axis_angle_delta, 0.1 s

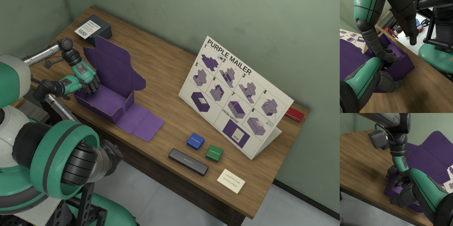R 402 122 893, 13 5 -99, 98 -16 12, 42, tips 15 18 124, 21 76 125, 4 75 125, -12 75 122, -28 77 110. L 473 114 826, -2 -1 -100, 35 94 -1, 23, tips 15 -28 124, 21 -67 126, 4 -67 126, -13 -65 121, -27 -67 109. Base. Camera -241 -602 2103, 50 22 -84, 41 -91 0

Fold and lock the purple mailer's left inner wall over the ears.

right position: 0.1 -0.1 -1.1; rotation: -0.16 0.96 0.23 2.2; gripper: 4.6; thumb: 0.0 0.0 0.0; index: 0.1 0.1 0.1; middle: 0.1 0.8 0.1; ring: 0.0 -0.1 0.0; little: 0.0 -0.1 0.0
left position: 0.1 0.1 0.0; rotation: 0.20 -0.86 0.47 1.1; gripper: 1.1; thumb: 0.1 -0.9 -0.2; index: -0.1 0.6 -0.2; middle: 0.0 0.1 -0.1; ring: 0.0 0.4 0.0; little: 0.0 0.4 0.0
base: 0.0 0.0 0.0
